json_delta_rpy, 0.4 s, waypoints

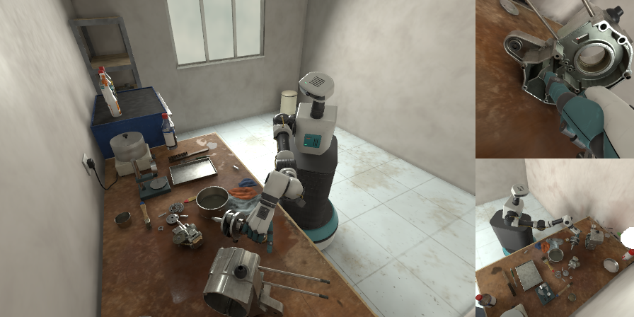R 817 -130 89, 12 -14 -98, 98 -14 14, 0, tips 66 95 79, 23 49 62, 5 48 61, -13 46 62, -24 49 81. Camera 1298 -12 786, -77 -29 -56, -33 94 -4

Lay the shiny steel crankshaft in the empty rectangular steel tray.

{"arm": {"position": {"x": -52.1, "y": -66.6, "z": 69.3}, "rotation": {"roll": -4.4, "pitch": 0.4, "yaw": -10.7}, "thumb": {"thumb_x": -0.9, "thumb_y": 0.5, "thumb_z": -0.1}, "index": {"index_x": 0.0, "index_y": -0.2, "index_z": -2.3}, "middle": {"middle_x": 0.0, "middle_y": 0.8, "middle_z": -3.6}, "ring": {"ring_x": 0.0, "ring_y": 0.0, "ring_z": -2.0}, "little": {"little_x": -4.2, "little_y": -0.7, "little_z": -5.9}}}
